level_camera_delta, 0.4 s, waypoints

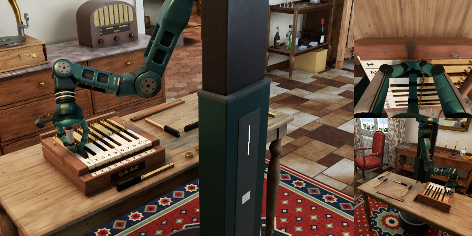R -348 579 1117, 2 100 7, -18 -6 98, 9, tips 0 -9 151, 7 4 152, -17 10 153. Base. Camera 680, -1 40 92, 100 3 0

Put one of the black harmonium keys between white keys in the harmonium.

R500499500500500500523t500486501i514508500m497502499 B500500500
